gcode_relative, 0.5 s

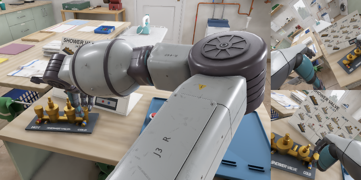R 750 3 73, 0 -2 -100, 100 -1 0, 21, tips 22 37 153, 34 79 155, 9 78 154. L 673 348 314, 0 0 -100, -100 0 0, 119, tips 21 14 152, 30 -130 154, 6 -130 154. Camera 165 -341 547, 84 19 -51, 22 -98 -1

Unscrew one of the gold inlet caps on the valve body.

T1 G91 G1 X0.5 Y-0.3 Z0.4 A0.0 B0.0 C36.1 S6.2
